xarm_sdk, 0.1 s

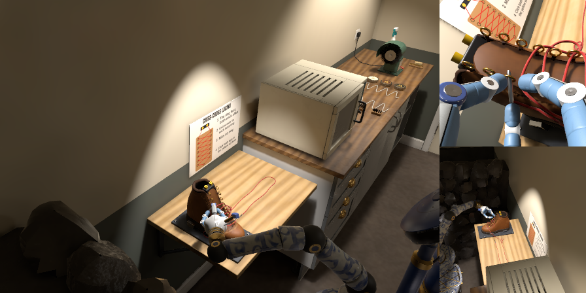R 663 85 974, 53 -84 -13, -17 5 -98, 24, tips 0 -15 147, 13 8 146, -26 15 147. Base. Camera 121 1125 2038, 38 -75 -54, -87 -48 5
arm.set_servo_cartesian([662.7, 85.3, 973.7, -97.7, -6.4, -147.0])
arm.set_gripper_position(146)
arm.move_thumb(0.0, -15.2, 146.7)
arm.move_index(13.0, 8.1, 146.3)
arm.move_middle(-26.1, 14.8, 146.5)
base.move(0.0, 0.0, 0.0)

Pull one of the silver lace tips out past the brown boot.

arm.set_servo_cartesian([664.1, 84.2, 971.9, -97.7, -6.4, -147.5])
arm.set_gripper_position(148)
arm.move_thumb(0.0, -15.1, 146.7)
arm.move_index(12.7, 8.8, 146.1)
arm.move_middle(-25.8, 15.4, 147.2)
